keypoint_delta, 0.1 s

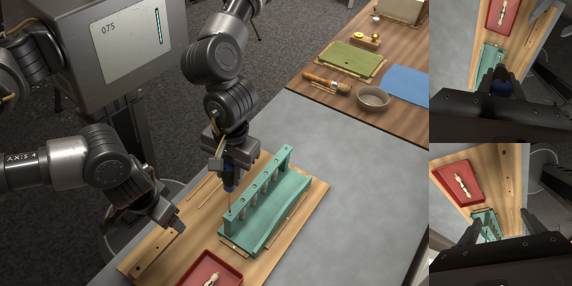R -124 721 442, 19 95 25, -79 0 61, 84. L 20 643 494, 0 100 0, -84 0 54, 32. Base. Camera 925, -1 74 67, 100 2 0

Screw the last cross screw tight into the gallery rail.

R500500500 L502500498523500475476500527
